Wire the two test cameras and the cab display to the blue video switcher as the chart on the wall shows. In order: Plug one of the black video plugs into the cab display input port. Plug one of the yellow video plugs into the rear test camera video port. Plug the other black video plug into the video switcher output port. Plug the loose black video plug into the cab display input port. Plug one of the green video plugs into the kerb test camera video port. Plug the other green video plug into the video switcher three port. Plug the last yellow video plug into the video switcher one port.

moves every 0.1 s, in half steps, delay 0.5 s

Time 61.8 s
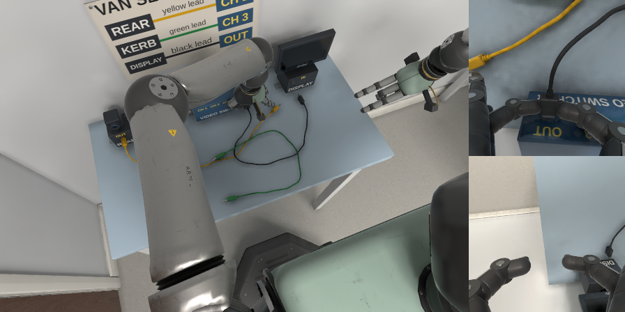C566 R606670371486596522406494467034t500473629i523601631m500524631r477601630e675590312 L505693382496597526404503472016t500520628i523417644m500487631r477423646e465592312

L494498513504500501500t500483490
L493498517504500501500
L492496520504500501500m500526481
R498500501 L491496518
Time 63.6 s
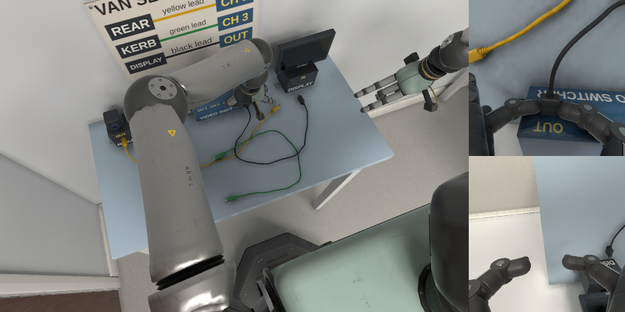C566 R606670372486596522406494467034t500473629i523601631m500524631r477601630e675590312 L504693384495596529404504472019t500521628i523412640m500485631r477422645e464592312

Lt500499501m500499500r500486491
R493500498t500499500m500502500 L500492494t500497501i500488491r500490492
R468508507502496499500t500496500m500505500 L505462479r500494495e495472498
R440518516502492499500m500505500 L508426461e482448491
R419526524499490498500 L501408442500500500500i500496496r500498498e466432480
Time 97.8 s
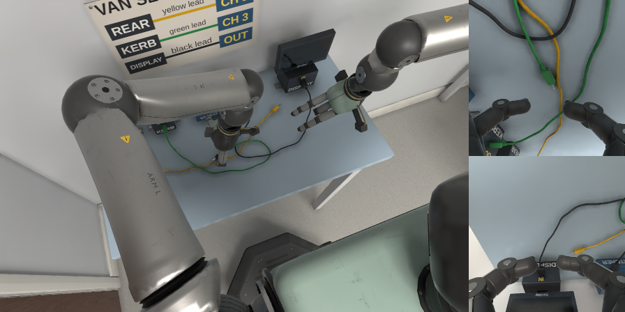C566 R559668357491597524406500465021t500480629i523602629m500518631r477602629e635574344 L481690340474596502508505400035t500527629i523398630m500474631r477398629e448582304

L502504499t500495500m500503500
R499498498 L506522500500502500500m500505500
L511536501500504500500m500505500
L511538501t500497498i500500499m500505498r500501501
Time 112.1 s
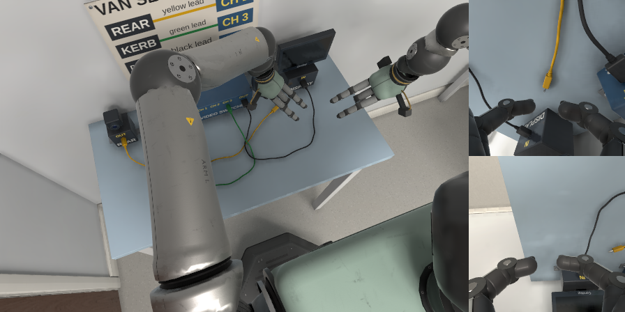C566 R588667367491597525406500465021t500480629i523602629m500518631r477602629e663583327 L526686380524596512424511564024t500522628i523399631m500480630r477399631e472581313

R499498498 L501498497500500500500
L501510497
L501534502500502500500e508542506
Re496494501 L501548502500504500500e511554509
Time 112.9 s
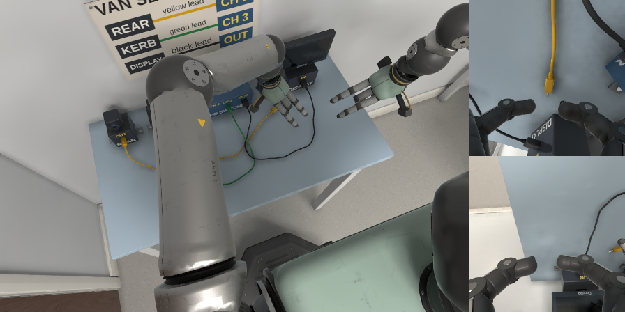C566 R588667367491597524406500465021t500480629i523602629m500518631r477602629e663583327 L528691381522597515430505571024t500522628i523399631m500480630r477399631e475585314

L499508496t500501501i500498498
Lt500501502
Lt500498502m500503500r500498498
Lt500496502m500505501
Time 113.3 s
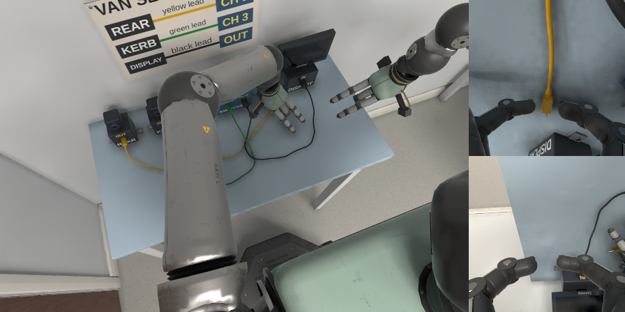C566 R588667367491597524406500465021t500480629i523602629m500518631r477602629e662582327 L529702382522596514431505572024t500522628i523399631m500480630r477399631e476595315

hold
Lm500505501
Lt500498501m500505500
Lt500498501m500505500
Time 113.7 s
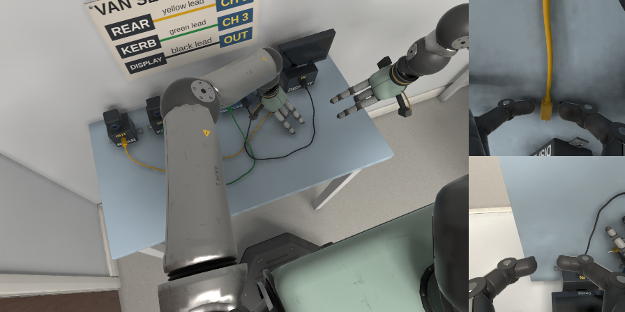C566 R588667367491597525406500465021t500480629i523602629m500518631r477602629e662582327 L529703382522596514431505573024t500521627i523399630m500480630r477399631e477597315

Lt500498501m500505500
Lt500497501m500505500
Lt500499500i500499499m500504498r500498498
Lt500492496i500502501m500514491r500501501
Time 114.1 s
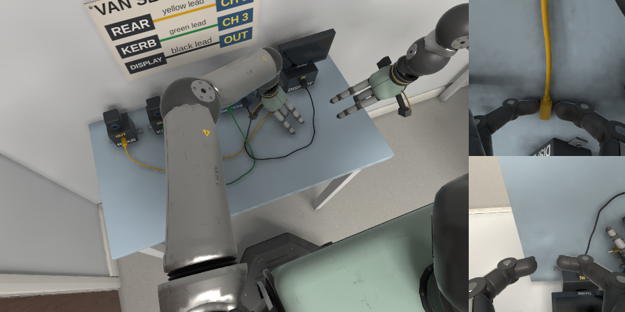C566 R588667367491597524406500465021t500480629i523602629m500518631r477602629e662582327 L528703382522596514431505572015t500517628i523399630m500485630r477400631e477597315

Lt500486492i500505504m500523483r500504503
Lt500485491i500508506m500524481r500506505
Lt500484491i500509507m500525481r500507505
Lt500483491i500509507m500526481r500506505
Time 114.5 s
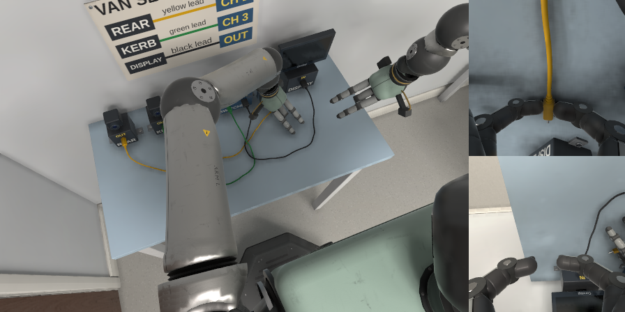C566 R588667367491597524406500465021t500480629i523602629m500518631r477602629e662582327 L528703382522596514431505572009t500516628i523399630m500490630r477400631e477597315

Li500509507r500506504
Lm500526480r500506504
hold
Lt500484490r500504502
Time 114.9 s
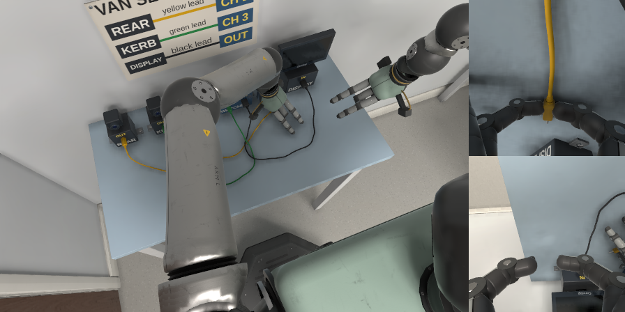C566 R588667367491597524406500465021t500480629i523602629m500518631r477602629e662582327 L529703382523596513431506573007t500515627i523401632m500491629r477404635e477597315

hold
Lr500503501
Lr500504502
L498488494502494499500r500505502
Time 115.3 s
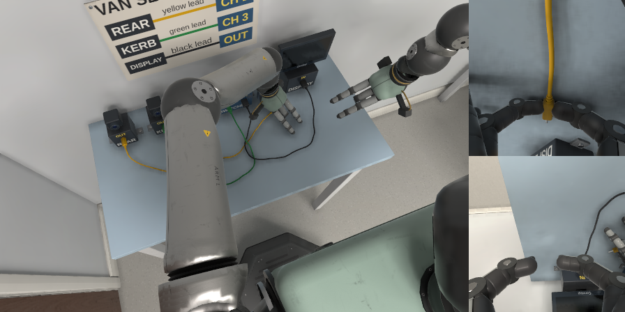C566 R588667367491597525406500465021t500480629i523602629m500518631r477602629e662582327 L529703382523596513431507573006t500514627i523403634m500490630r477412640e477597315

L498454488497486497500
L487422479492472490500i500506504m500526479r500504502
L468408462487458481500t500486491m500524481r500503501
L440420449485450474500t500487492m500522484
L415450443484450472500t500486491m500524481e362498442
L397478440485448469500t500484490m500526479e357516422
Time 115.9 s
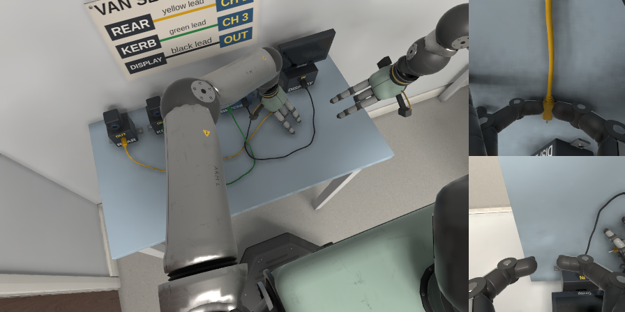C566 R588667367491597524406500465021t500480629i523602629m500518631r477602629e662582327 L529702381523596513430508571006t500514628i523406636m500490630r477418643e476597315

L393494440489448468500e359532405
L395500441493450468500e372540392
L394502439497450467500t500485491m500525481e384538373
L393512442499450466500t500488493m500521485r500501501
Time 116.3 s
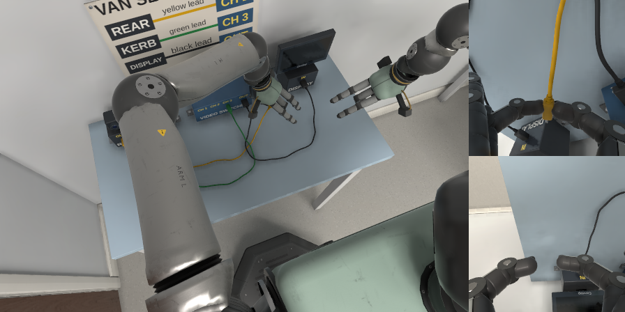C566 R588667367491597524406500465021t500480629i523602629m500518631r477602629e662582327 L523685375532594512415522548006t500514628i523415643m500490630r477423645e457590309

L397522453502450468500m500520486
L416538472504456473500m500521485
L446552495505466479500t500490494m500518487
L474544511504480488500t500491496m500516490
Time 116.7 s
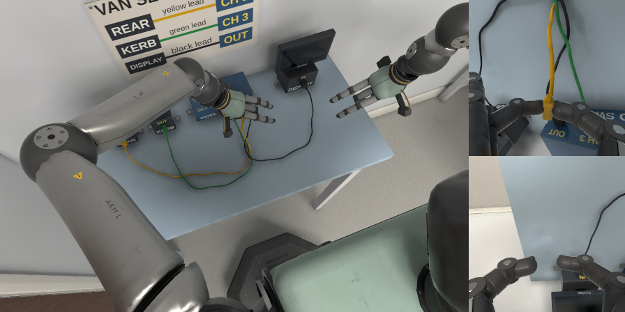C566 R588667367491597524406500465021t500480629i523602629m500518631r477602629e663582327 L498682361548585523413548507006t500514628i523416643m500490630r477423645e420597281

L492522507502492495500t500492496m500515491
Lt500493496m500514491
Lm500513492r500499499
L501498497
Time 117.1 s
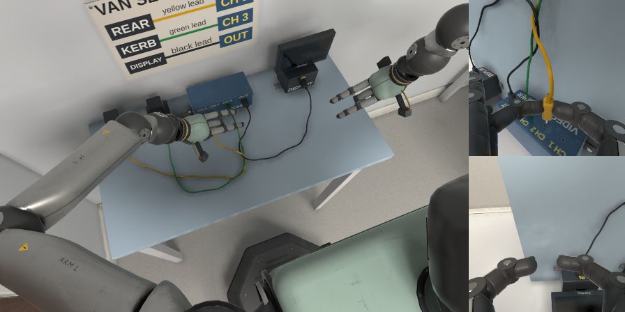C566 R588667367491597525406500465021t500480629i523602629m500518631r477602629e663582327 L479687354555574540426565481006t500514628i523416643m500490630r477424646e409605262

L501498508
L499496528500502500500
L497494539
L495494540503502501500
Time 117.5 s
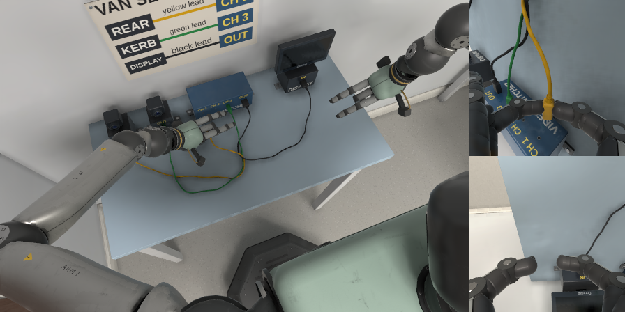C566 R588667367491597524406500465021t500480629i523602629m500518631r477602629e663582327 L476693356555570546432569476007t500515628i523416643m500490631r477424646e408609259

L492494532503502501500
L493496523e511494526
L494498515
hold
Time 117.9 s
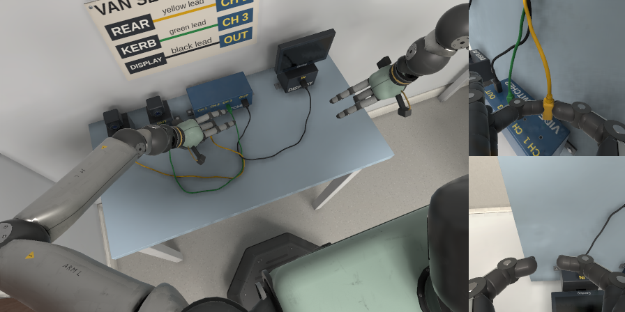C566 R588667367491597525406500465021t500480629i523602629m500518631r477602629e663582327 L476692358555570546432569477007t500515628i523416643m500490631r477423645e409610261

hold
hold
L498498501
L495498504
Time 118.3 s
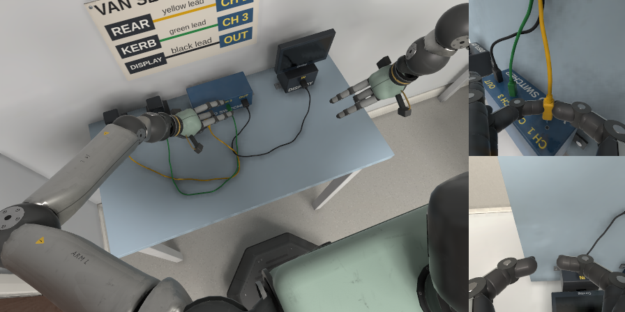C566 R588667367491597524406500465021t500480629i523602629m500518631r477602629e663582327 L474692366556569546431569478007t500515628i523416643m500490631r477423645e412609267

L496498506498502501500
L496498508
L497498510500500500500
L496498508
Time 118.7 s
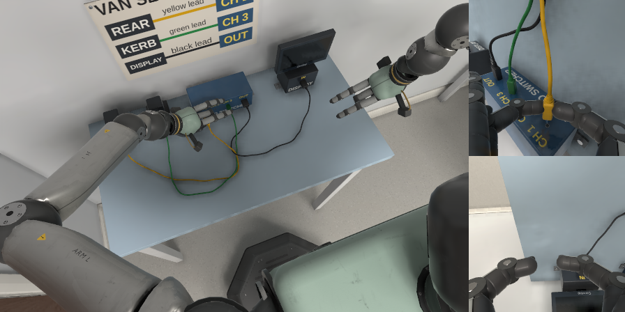C566 R588667367491597524406500465021t500480629i523602629m500518631r477602629e663582327 L474692367555569546431569478007t500515628i523416643m500490631r477423645e412609267

L498498505t500492496m500514491r500499500
Lt500490495m500517489
Lt500488493m500520486
Lt500487492m500522484
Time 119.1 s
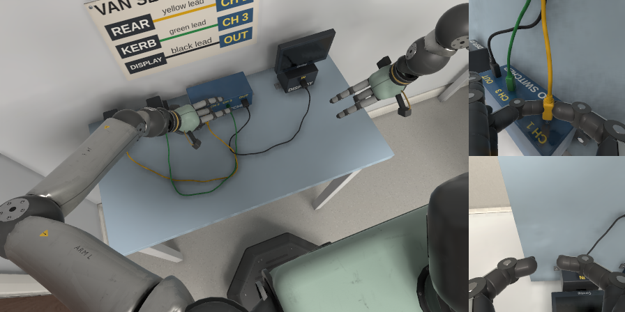C566 R588667367491597524406500465021t500480629i523602629m500518631r477602629e663582327 L473692369556570545431569478007t500515628i523416643m500490631r477423645e413609269

L497498503t500484490m500525480
L496498508t500484489m500526479
L494498515
L493498517
L491496518502498499500
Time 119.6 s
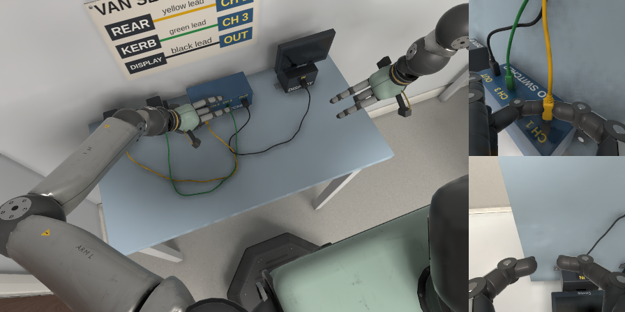C566 R588667367491597525406500465021t500480629i523602629m500518631r477602629e663582327 L473692369556570545431569478006t500514628i523416643m500490630r477422645e413609270

L490496520
L489496525
L491496518
hold
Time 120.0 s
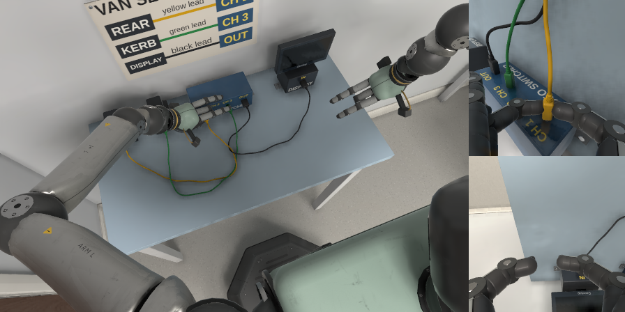C566 R588667367491597525406500465021t500480629i523602629m500518631r477602629e663582327 L473692370556570545431569478006t500514628i523416643m500490630r477422645e414609270

hold
L493496511
L498496505t500488493i500497498m500521486
L500498500t500496498i500499499m500508496
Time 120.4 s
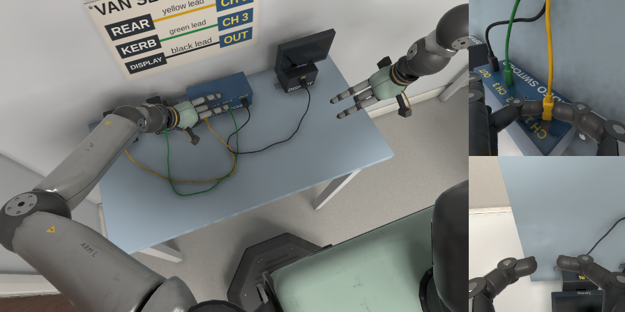C566 R588667367491596525406500465021t500480629i523602629m500518631r477602629e662582327 L472692372556570545432569478006t500514628i523416643m500490630r477422645e415610272

L501498496t500501500i500499500m500501500
Lm500499500
Lt500501500i500498499
Lt500501500m500499500
L501498497t500503500i500498499m500497500r500497499
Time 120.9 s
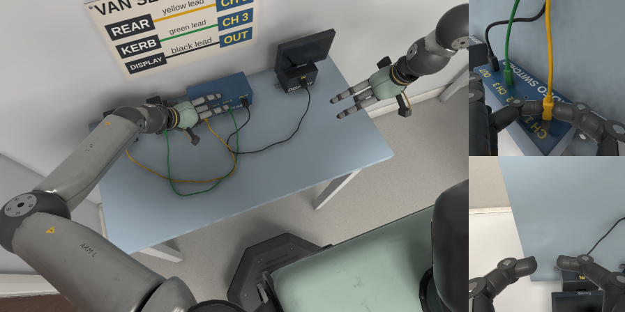C566 R588667367491597524406500465021t500480629i523602629m500518631r477602629e662582327 L472692372556570545431569478006t500514628i523416643m500490630r477422645e414610271

Lt500507501i500493495m500492500r500490495
Li500489493r500485491
Lt500503501i500492495m500496500r500484489
Lt500500501i500488491r500487491
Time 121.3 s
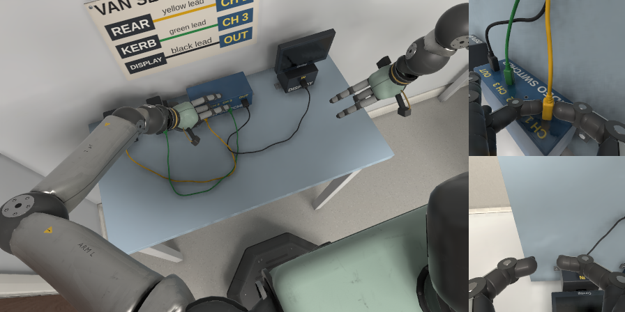C566 R588667367491597524406500465021t500480629i523602629m500518631r477602629e663582327 L472692372556569546432569478010t500516628i523415643m500488631r477422645e414610271

L498494494501500502500t500498501i500492494r500491493
L493468479499500504500t500498500i500494495r500494495
L491438461496500512500t500499500i500495496
L506420445488500532500e488424489
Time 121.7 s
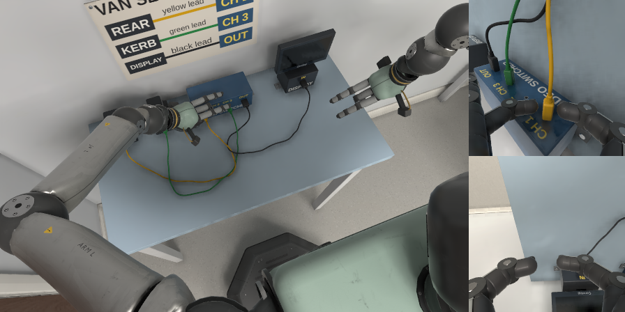C566 R588667367491597524406500465021t500480629i523602629m500518631r477602629e663582327 L472692371556569546432569478022t500521628i523410639m500482631r477411639e414610270

L523416433480502553500t500502500m500498500r500499499
L536422420477502567500t500505500m500495500
L542430412476502572500t500509500m500492499
L536442420480502564500t500508500i500498498m500492500e575406590
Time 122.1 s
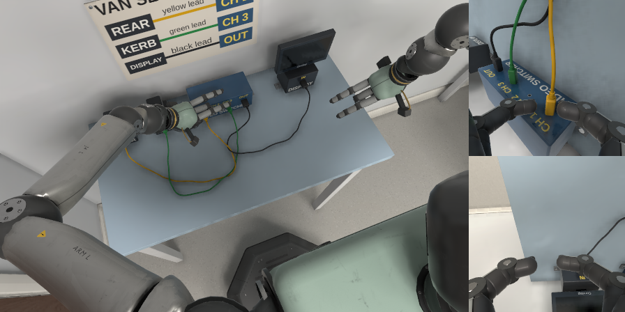C566 R588667367491597524406500465021t500480629i523602629m500518631r477602629e663582327 L471688369554571545430567477021t500520629i523401632m500481631r477399630e413608269

L527456436483500550500m500495500e583410581
L512476462489500529500
L503490484
L498500494497500503500
